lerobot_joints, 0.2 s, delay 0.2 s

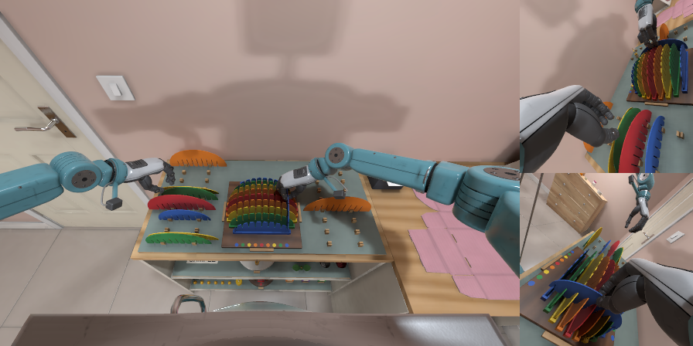R joints 62 32 -91 72 111 -40 -66, 462 -92 139, 2 8 -100, 8 99 8, 0, tips 15 40 124, 21 52 126, 4 54 125. L joints 51 68 -75 103 72 -27 -3, 456 283 210, 10 -8 -99, -78 61 -13, 19, tips 15 -30 124, 21 -64 126, 4 -63 126. Torso joints 476. Base. Head 0 52. Camera 100 0 726, 62 0 -79, 0 -100 0
{"right_j1.pos": 62.3, "right_j2.pos": 31.5, "right_j3.pos": -91.1, "right_j4.pos": 72.5, "right_j5.pos": 110.8, "right_j6.pos": -40.0, "right_j7.pos": -65.8, "right_grip.pos": 0, "right_thumb_x.pos": 14.9, "right_thumb_y.pos": 39.8, "right_thumb_z.pos": 124.3, "right_index_x.pos": 20.8, "right_index_y.pos": 52.0, "right_index_z.pos": 125.6, "right_middle_x.pos": 3.8, "right_middle_y.pos": 54.0, "right_middle_z.pos": 125.4, "left_j1.pos": 50.5, "left_j2.pos": 67.9, "left_j3.pos": -74.8, "left_j4.pos": 103.3, "left_j5.pos": 71.8, "left_j6.pos": -26.7, "left_j7.pos": -2.7, "left_grip.pos": 19, "left_thumb_x.pos": 15.4, "left_thumb_y.pos": -30.0, "left_thumb_z.pos": 124.5, "left_index_x.pos": 20.9, "left_index_y.pos": -63.7, "left_index_z.pos": 125.5, "left_middle_x.pos": 4.3, "left_middle_y.pos": -63.3, "left_middle_z.pos": 125.5, "t1.pos": 475.6, "forward.pos": 0.0, "left.pos": 0.0, "turn_left.pos": 0.0, "pan.pos": 0.0, "tilt.pos": 52.0}

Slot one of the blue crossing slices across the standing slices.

{"right_j1.pos": 65.2, "right_j2.pos": 34.8, "right_j3.pos": -93.4, "right_j4.pos": 77.3, "right_j5.pos": 110.8, "right_j6.pos": -38.4, "right_j7.pos": -61.9, "right_grip.pos": 4, "right_thumb_x.pos": 14.7, "right_thumb_y.pos": 36.5, "right_thumb_z.pos": 124.4, "right_index_x.pos": 20.8, "right_index_y.pos": 55.4, "right_index_z.pos": 125.7, "right_middle_x.pos": 3.5, "right_middle_y.pos": 57.1, "right_middle_z.pos": 125.4, "left_j1.pos": 43.6, "left_j2.pos": 63.0, "left_j3.pos": -69.2, "left_j4.pos": 103.3, "left_j5.pos": 44.2, "left_j6.pos": -34.4, "left_j7.pos": 30.7, "left_grip.pos": 16, "left_thumb_x.pos": 15.5, "left_thumb_y.pos": -31.5, "left_thumb_z.pos": 124.6, "left_index_x.pos": 20.9, "left_index_y.pos": -62.4, "left_index_z.pos": 125.6, "left_middle_x.pos": 4.3, "left_middle_y.pos": -62.0, "left_middle_z.pos": 125.0, "t1.pos": 476.7, "forward.pos": 0.0, "left.pos": 0.0, "turn_left.pos": 0.0, "pan.pos": -0.2, "tilt.pos": 52.0}
